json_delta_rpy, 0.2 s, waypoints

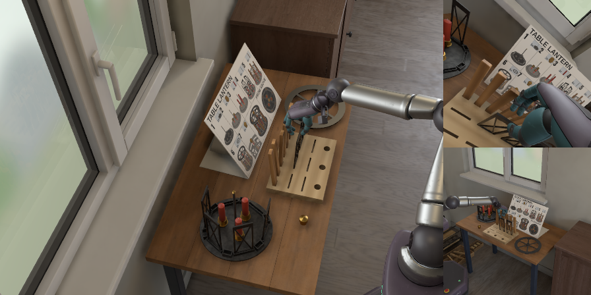R 494 -411 194, 0 0 -100, 100 -1 0, 20, tips 15 29 124, 24 65 125, 6 65 125, -10 40 66, -21 39 60. Base. Camera 315 852 1631, 22 -60 -77, -96 -28 -5

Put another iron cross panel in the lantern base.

{"arm": {"position": {"x": -2.1, "y": -0.7, "z": -5.0}, "rotation": {"roll": 0.1, "pitch": 0.0, "yaw": -0.5}, "grip": 0.11, "thumb": {"thumb_x": 0.0, "thumb_y": 5.0, "thumb_z": 0.0}, "index": {"index_x": 0.0, "index_y": -5.0, "index_z": 0.0}, "middle": {"middle_x": 0.0, "middle_y": -4.0, "middle_z": 0.0}, "ring": {"ring_x": -0.1, "ring_y": 0.1, "ring_z": 0.1}, "little": {"little_x": 0.7, "little_y": 0.0, "little_z": -0.6}}, "base": {"forward": -0.1, "left": 0.1, "turn_left": 0.0}}
